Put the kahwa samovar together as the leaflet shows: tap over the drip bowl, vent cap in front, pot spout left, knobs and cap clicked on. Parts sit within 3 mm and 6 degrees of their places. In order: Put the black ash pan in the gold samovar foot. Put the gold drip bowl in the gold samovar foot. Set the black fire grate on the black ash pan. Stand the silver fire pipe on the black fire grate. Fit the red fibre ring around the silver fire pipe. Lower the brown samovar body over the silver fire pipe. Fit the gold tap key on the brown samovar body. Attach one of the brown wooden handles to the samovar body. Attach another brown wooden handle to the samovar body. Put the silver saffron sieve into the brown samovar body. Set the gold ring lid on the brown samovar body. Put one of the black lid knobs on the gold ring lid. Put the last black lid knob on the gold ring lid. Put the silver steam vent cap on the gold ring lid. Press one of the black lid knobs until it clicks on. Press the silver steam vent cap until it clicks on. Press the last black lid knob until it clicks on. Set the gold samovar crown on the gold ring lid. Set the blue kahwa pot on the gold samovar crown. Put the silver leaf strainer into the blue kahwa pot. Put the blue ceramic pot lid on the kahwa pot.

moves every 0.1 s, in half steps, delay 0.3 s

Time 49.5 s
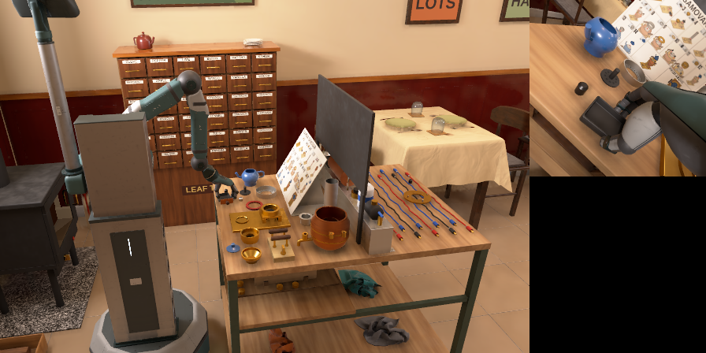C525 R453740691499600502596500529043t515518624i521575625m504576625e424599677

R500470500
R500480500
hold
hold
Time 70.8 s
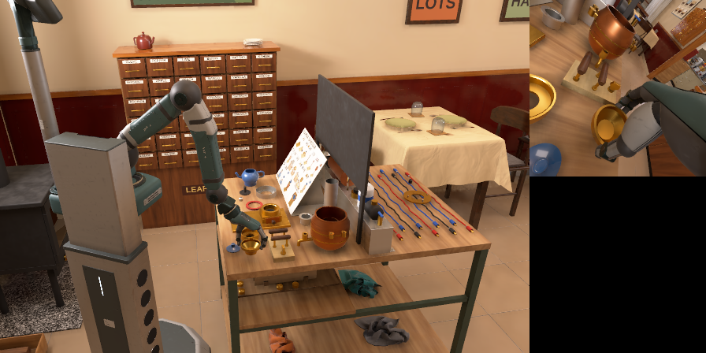C525 R487725577500600500599500483070t515504625i521589626m504589625e438587581

R480472607500472500500
R480482611500472500500
R480490615502472502500
R480500615502472502500
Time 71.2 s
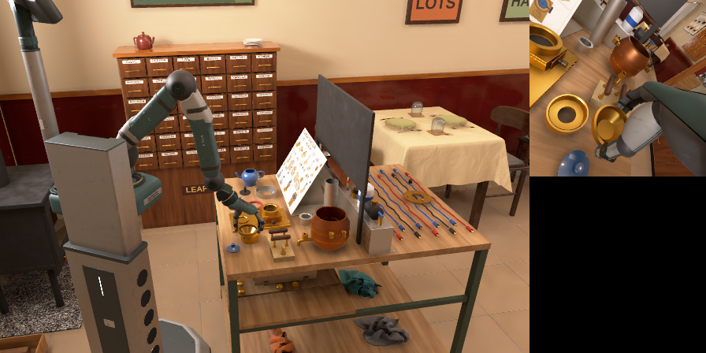C525 R483719595501600500600499499070t515504625i521589626m504589625e433581590

R480510615502470500500
R480518611502472500500
R482522605502474500500
R483526591502478500500
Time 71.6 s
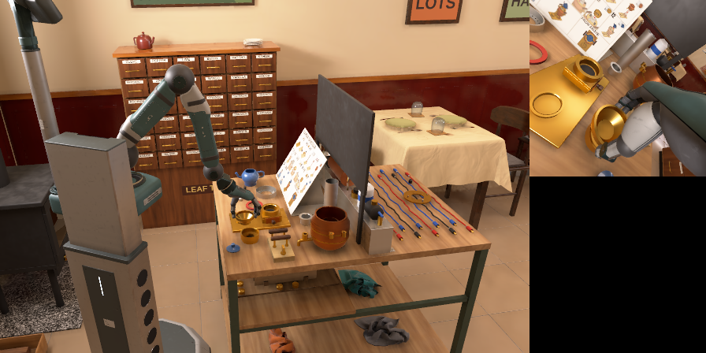C525 R479717617500600500598500519070t515504625i521589626m504589625e430579602

R486526573500482500500
R489524552500488500500
R494520534502492500500
R495514518
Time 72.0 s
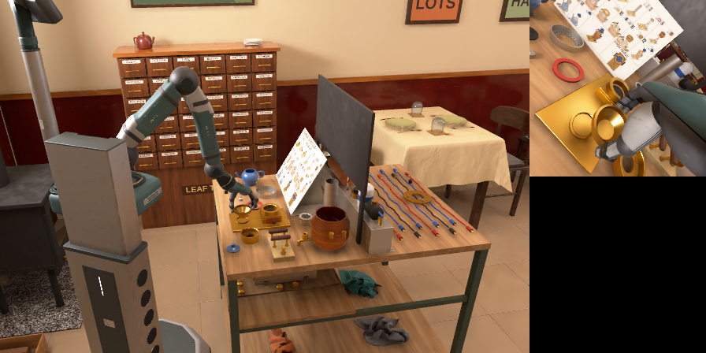C525 R476722636500600500593500536070t515504625i521589626m504589625e431583614

hold
hold
hold
R500500500
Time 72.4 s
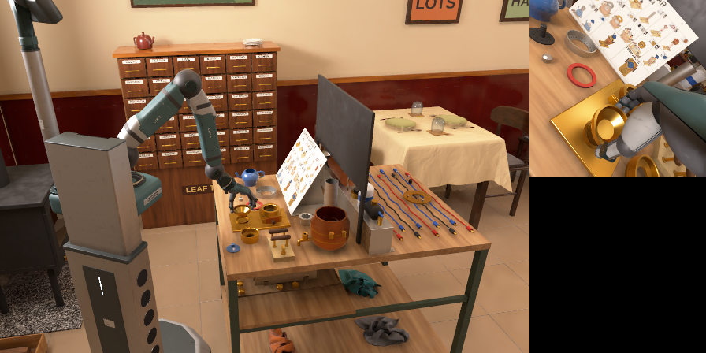C525 R475726642500600501592500540070t515504625i521589626m504589625e433587619

R500504500
R500508500
R500512498
R500512498
R500512498
R500510500
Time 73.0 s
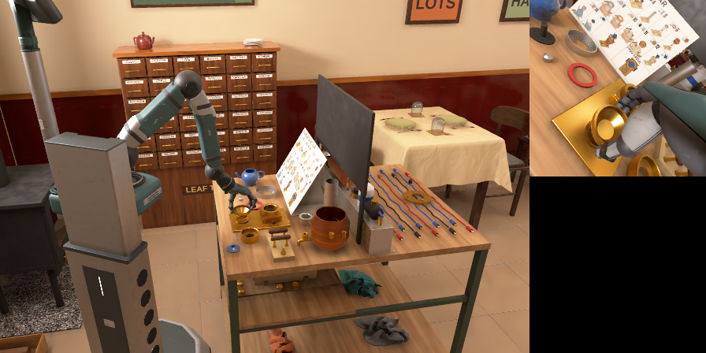C525 R475727642500600501592500540070t515504625i521589626m504589625e434588620

R500510500500500500500
R500512500
R500512500
R500510500
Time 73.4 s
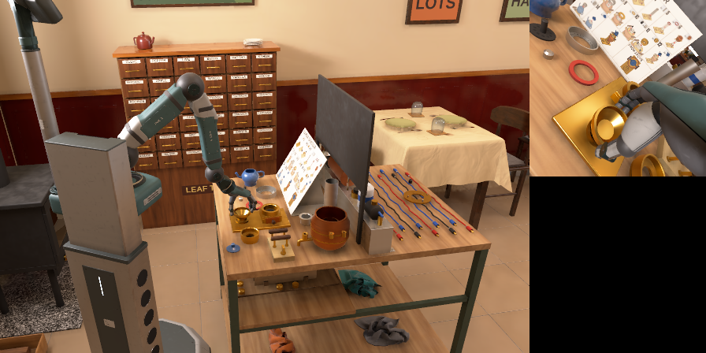C525 R475729642500600501592500540070t515504625i521589626m504589625e435590620

hold
Rt500511500i499494500m501496500
R500500500t500504500i500498500m500499500
Rt500499500i500501500m500501500
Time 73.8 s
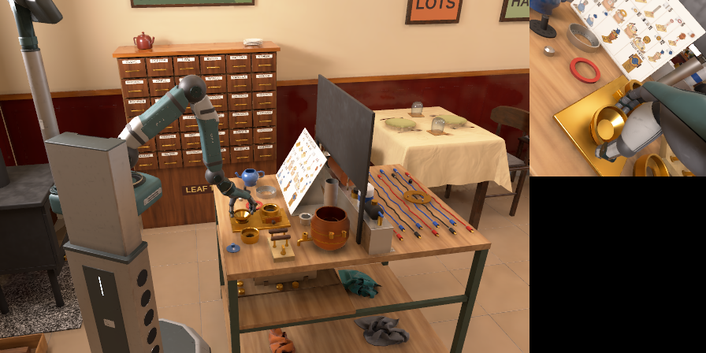C525 R475732642500600501592500540070t515504625i521589626m504589625e437592621

Rt500497500i500503500m500503500
Rt500495500i500505500m500505500
Rt500494500i500506500m500506500
Rt500497500i500504500
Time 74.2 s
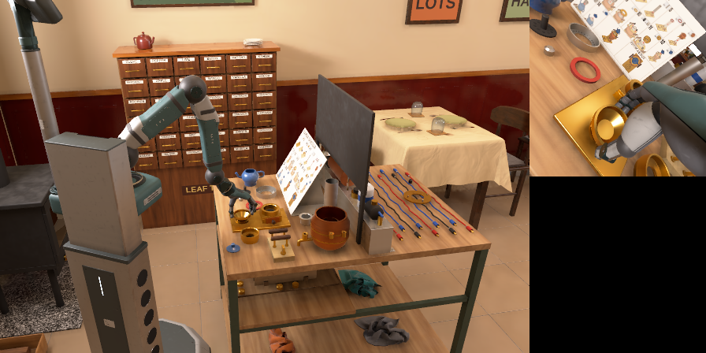C525 R475732642500600501592500540074t515502625i521591626m504590626e437592621

hold
hold
hold
R500480500
R500460504500498500500t500505500i500495500m500495500
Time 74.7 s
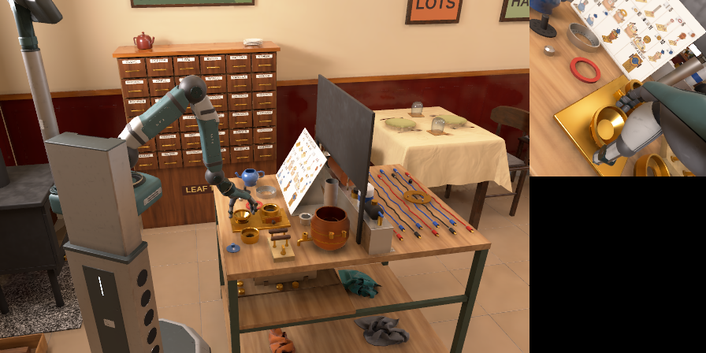C525 R475732642500600501592500540084t515497625i521596626m504596626e437592621

R499456524500494500500t500511500i500489500m500489500
R499468548500488500500t500511500i500489500m500488500
R502484578500482500500t500511500i500489500m500488500
R499494598500478500500t500510500i500489500m500488500
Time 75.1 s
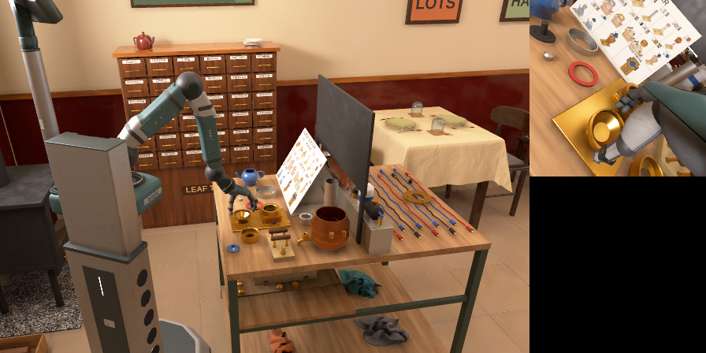C525 R475727643500600501591500541078t515500625i521593626m504593626e435589620

R498498608500478500500t500510500i500489500m500488500
R498500610500478500500t500509500i500489500m500494500
R498500612500480500500t500509500i500494500m500494500
R498500612500480500500t500503500i500496500
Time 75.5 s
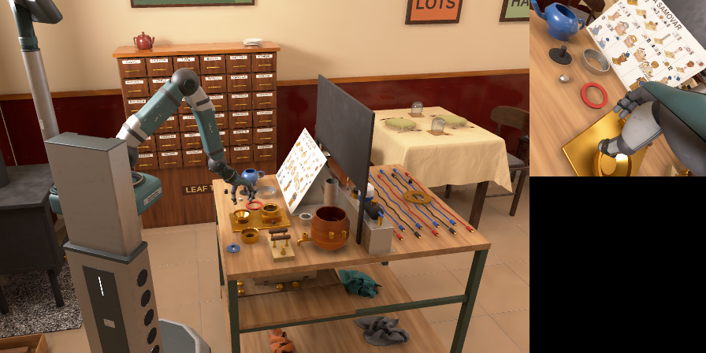C525 R475724659500600500585500552049t515514625i521578626m504577626e430587625

R498500612502482500500t500504500
R496502610502482500500t500503499i500496499m500498499
R496502606502484500500t500502500i500499500m500499500
R497504600500486500500
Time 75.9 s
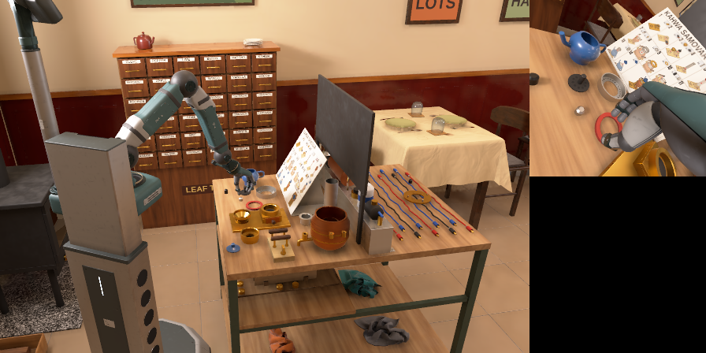C525 R476724684500600499576500565033t515522625i521570626m504570626e426592637

R497504586500488500500
R498506572502490498500
R499510550502494498500
R498514534
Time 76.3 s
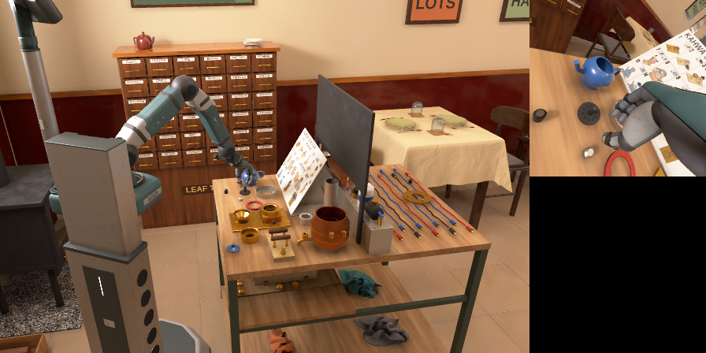C525 R475725704500600499569501573030t515524625i521569626m504569626e425599646

R499510516500498500500
hold
hold
hold
